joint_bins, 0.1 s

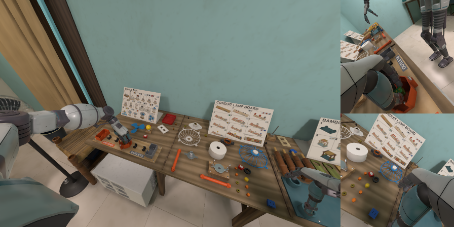R joints 31 90 -43 127 50 -50 53, 493 -430 990, -7 0 -100, 100 0 -7, 119, tips 21 -14 152, 30 130 154, 6 130 154. L joints 75 70 -94 70 132 -69 -112, 555 559 854, 1 -2 -100, 7 100 -2, 12, tips 22 -41 153, 33 -74 154, 9 -73 154. Torso joints 558. Base. Camera 124 29 1553, 76 27 -60, 34 -94 0

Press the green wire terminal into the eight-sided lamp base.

128 129 128 128 128 128 128 255 128 128 128 128 128 128 128 128 128 131 129 125 130 129 128 129 0 128 128 128 128 128 128 128 128 128 128 128 128 128
